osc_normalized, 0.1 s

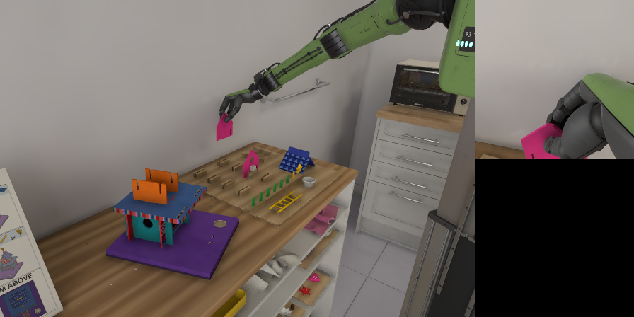R 297 -746 1073, 55 26 -79, 47 -88 3, 0, tips 15 39 124, 23 53 125, 7 53 125, -10 42 56. Base. Camera 728 404 1439, -36 -85 -39, -92 38 3

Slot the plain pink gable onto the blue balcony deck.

[0.055, 0.045, 0.030, 0.014, 0.023, 0.044, 1.00, 0.000, 0.000, 0.000, 0.000, 0.000, 0.000, 0.000, 0.000, 0.000, 0.000, 0.000, 0.000, 0.000, 0.000, 0.000]
